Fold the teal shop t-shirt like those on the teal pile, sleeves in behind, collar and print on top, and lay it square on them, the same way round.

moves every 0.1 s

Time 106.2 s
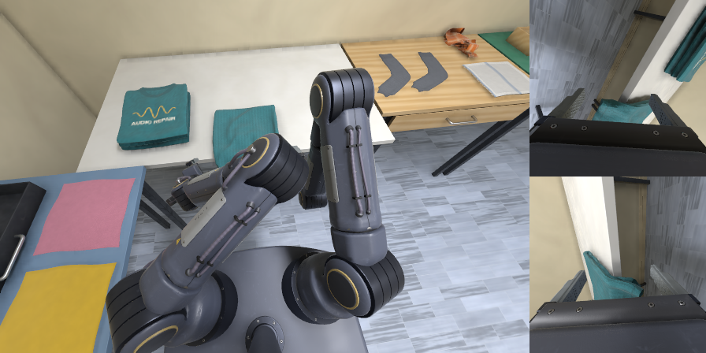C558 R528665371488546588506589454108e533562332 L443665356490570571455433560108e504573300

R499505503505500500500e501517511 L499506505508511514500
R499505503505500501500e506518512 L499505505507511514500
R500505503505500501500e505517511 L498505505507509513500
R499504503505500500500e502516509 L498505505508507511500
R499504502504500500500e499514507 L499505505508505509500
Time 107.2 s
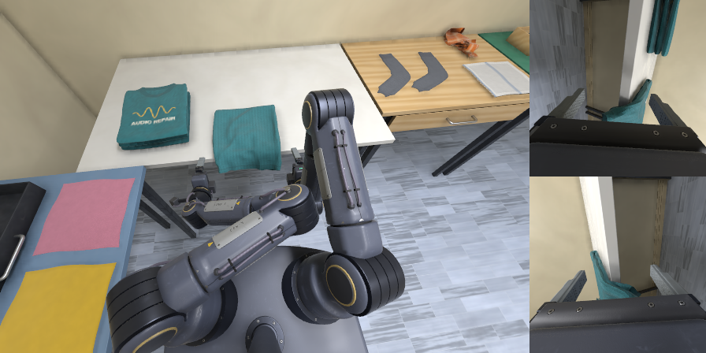C558 R527671375487530595504595471108e533578341 L442671362487540591495408539108e516609298

R499502501503500501500e498510504 L499502503509500501500e497513503
R499502502503500501500e498510505 L499501502509500501500e496512504
R500503501502500500500 L499502501508500501500
hold
L499500500
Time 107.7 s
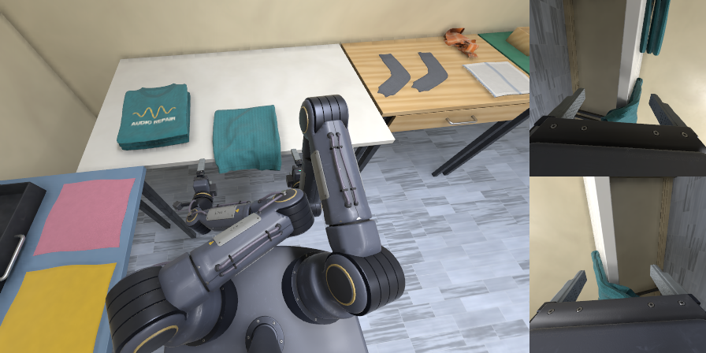C558 R527673376487526596504597474108e532583342 L441673364487526596497404526108e515616299

hold
hold
L500499499
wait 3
Le495493507
Le488479518
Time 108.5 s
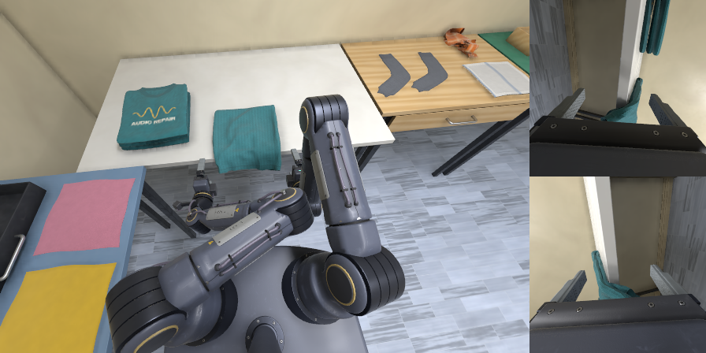C558 R527673376487526596504597474108e532583342 L441673364487526596497404526108e514615300

Le481472524
Le475470527
Le473470526
Le470471525
Le468474523
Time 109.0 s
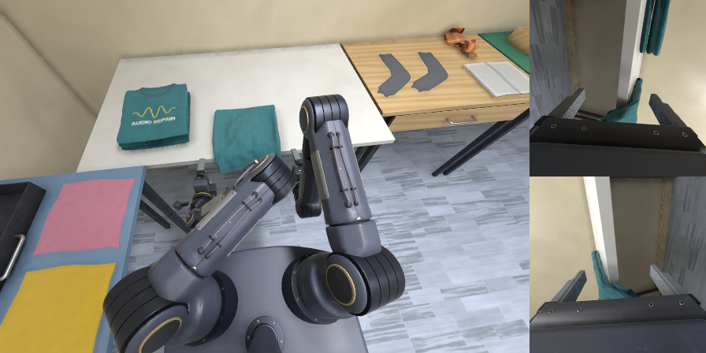C558 R527672376487526596504597474108e532582342 L441672364487526596497404526108e501599313

R499499500 Le467477521
R497501501 L501501502e478486513
R495503503 L503502504
R489503504 L509503506
R483502503 L515503508
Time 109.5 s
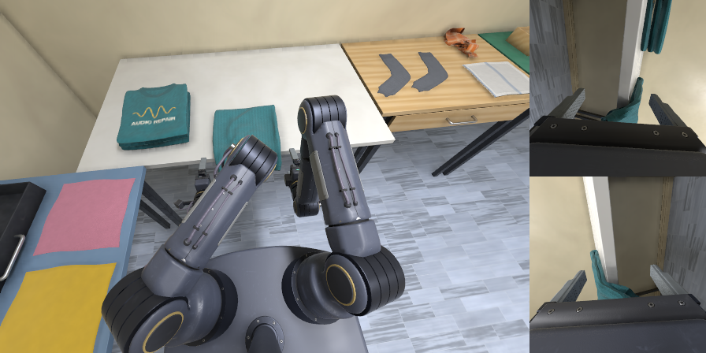C558 R525674377487526596504597474108e531583342 L443674366487526596497404526108e492593319

R478502502 L519502508
R476501501 L521500507
R477499500 L521499506
R479499500 L519499505
R485499499 L514500503
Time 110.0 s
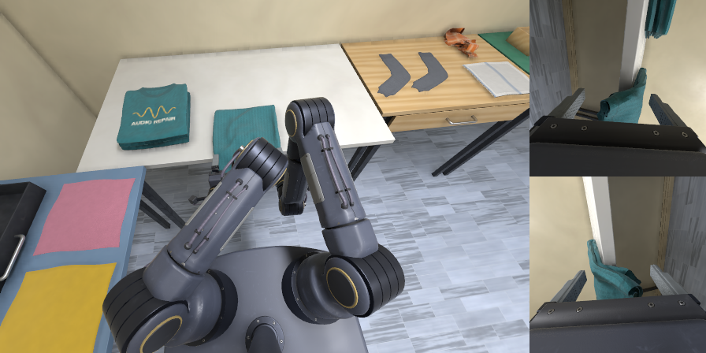C558 R513674378487526596504597474108e524583340 L454674370487526596497404526108e498589314

R490499499 L508500502
R495499499 L504499501
hold
hold
hold
R500498501501500500482 L499498500500500500482
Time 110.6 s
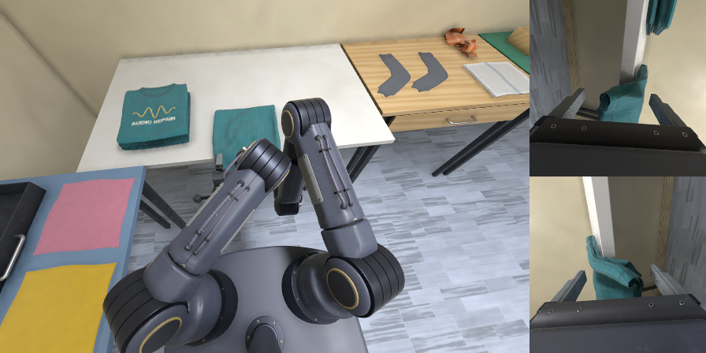C558 R510674378487526596504597474108e522583340 L456674371487526596497404526108e499588313

R500496502501500500464 L499496502500500500464
R499495503 L499495503
R499494503500500500460 L500494503501500500460
R499493504500500500460 L499493504501500500463
R499493504500500500460 L499493504500500500461
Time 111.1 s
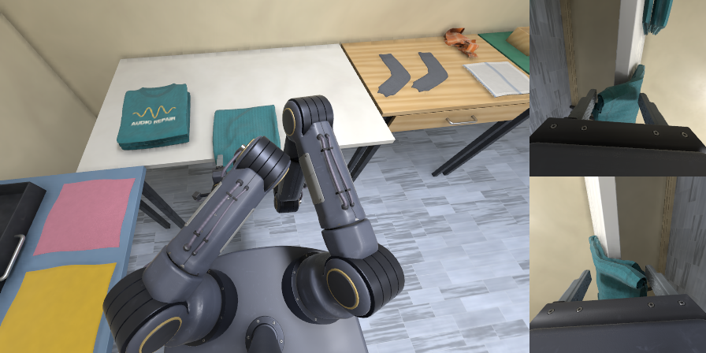C558 R510672380487525596504597475084e523580339 L456672373487526596497403526063e498586313

R499494503500500500460 L499494503
R500495502500500500460 L499495502500500500490
R500495502500500500490e506496500 L500495502500500500490
R499496502500500500490 L500496502500500500490
R499497501500500500490 L500497501500500500490
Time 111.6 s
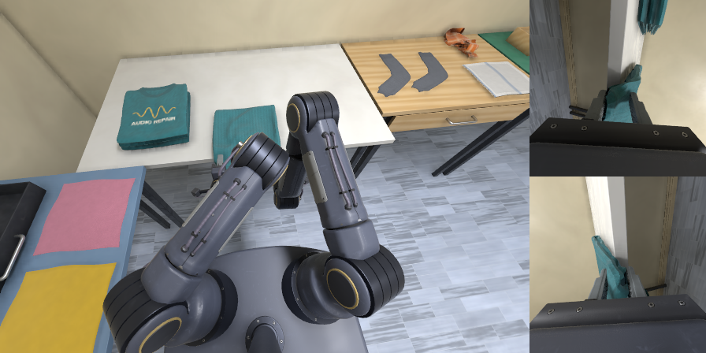C558 R509669382487526596504597474035e524578338 L456669375487526596497404526038e497583312

R499497501500499500490 L499497500
R500497500500500500490
R500498499500500500490 L500499500501500500490
R500499499500500500490 L500499500501500500490
R500500499500500500490 L499499499500500500491
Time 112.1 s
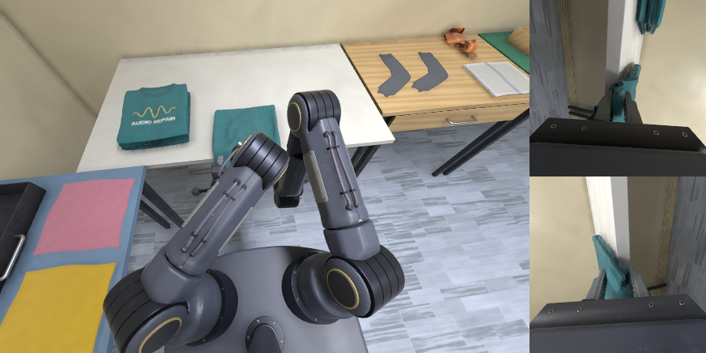C558 R509669383487526596504597474035e525577338 L456669375487526596497403526019e497583312

R500500499500500500490 L499499499500500500491
R500499499500500500490 L500500499500500500494
R500499499500500500493 L500500499500500500495
R500500499500500500494
R500500500500500500494
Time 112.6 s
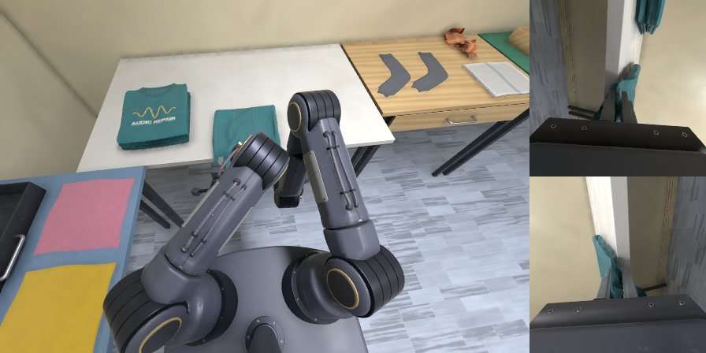C558 R509669383487526596503597474013e525577338 L456668375487526596497403525008e497583312

R500500500500500500494
R500500499500500500495
R500500499500500500495
R500500499500500499495
hold
hold
